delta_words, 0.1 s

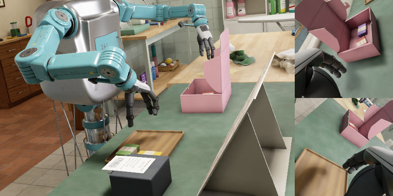R -67 391 1101, 1 100 1, 62 -1 78, 89, tips 15 -5 125, 21 99 125, 4 99 126. L 227 358 1751, 0 100 0, -27 0 96, 73, tips 15 -3 125, 21 -91 125, 4 -91 125. Base. Camera 501, -4 29 96, 99 13 0

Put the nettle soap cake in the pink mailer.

R left 29 near 47 ccw 9t500500500i500500500m500500500 L right 0 close 1t500499500i500500500m500500500 B500500500
